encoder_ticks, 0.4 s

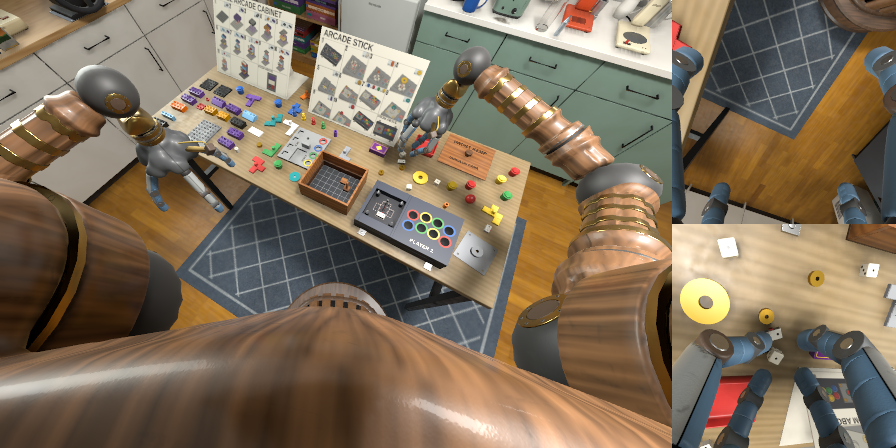R joints 48 71 -85 94 83 -87 11, 705 -190 898, -3 26 -97, 84 54 12, 40, tips 0 -31 183, 32 0 184, 0 29 183, -34 0 185. L joints 95 80 -89 136 83 -98 91, 416 456 969, 0 0 -100, -64 -77 0, 195, tips 0 110 179, 110 0 179, 0 -110 179, -110 0 179. Torso joints 299. Base. Camera 85 17 1523, 41 4 -91, 11 -99 1
2595,2854,1081,3118,2997,1060,2172,40,0,-31,183,32,0,184,0,29,183,-34,0,185,3132,2956,1033,3600,2996,932,3081,195,0,110,179,110,0,179,0,-110,179,-110,0,179,299,0,0,2048

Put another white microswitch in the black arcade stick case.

2595,2854,1081,3118,2997,1060,2172,195,0,-110,179,138,0,164,0,110,179,-138,0,164,3131,2956,1033,3600,2996,932,3081,195,0,110,179,110,0,179,0,-110,179,-110,0,179,299,0,0,2048
